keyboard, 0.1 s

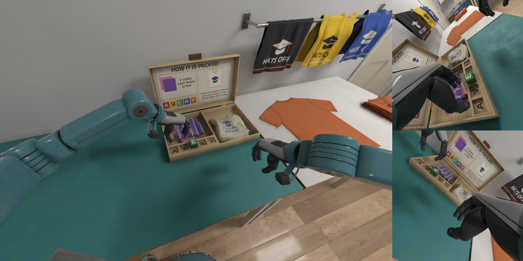R 214 430 254, -1 100 0, -26 0 97, 31, tips 15 24 124, 21 70 125, 4 70 126. L -73 444 386, 0 100 0, -80 0 -60, 47, tips 15 -16 124, 21 -78 125, 4 -78 125. Base. Head 10 47. Camera 1328, 0 73 69, 100 0 0

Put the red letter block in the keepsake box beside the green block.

L> a14 r3 s1 q3
